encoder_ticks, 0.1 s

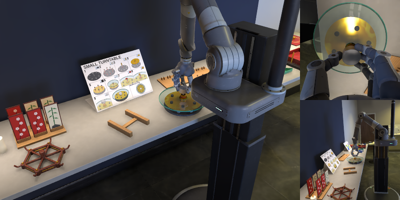R joints 104 44 -9 118 19 21 -51, -111 -432 132, 0 -4 -100, 4 -100 4, 49, tips 0 -33 175, 30 22 176, 0 39 179, -30 24 177. Torso joints 949. Base. Camera 866 694 972, -46 -71 -53, -83 56 -4
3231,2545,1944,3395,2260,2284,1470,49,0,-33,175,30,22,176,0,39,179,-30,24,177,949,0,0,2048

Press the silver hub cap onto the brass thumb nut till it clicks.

3240,2555,1955,3389,2268,2272,1468,34,0,-4,165,30,12,173,0,11,171,-30,12,173,949,0,0,2048
